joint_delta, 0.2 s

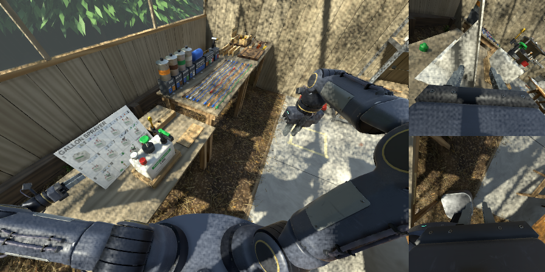R joints -16 13 -31 84 -13 80 -12, 440 -350 378, 0 0 -100, 0 -100 0, 24. L joints 82 63 5 51 62 96 -105, 357 640 131, 83 -53 -15, -40 -77 50, 60. Torso joints 507. Base. Head 0 49. Camera 57 9 798, 65 0 -76, 0 -100 1

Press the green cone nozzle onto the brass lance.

L485494504524503475490500 B500500500
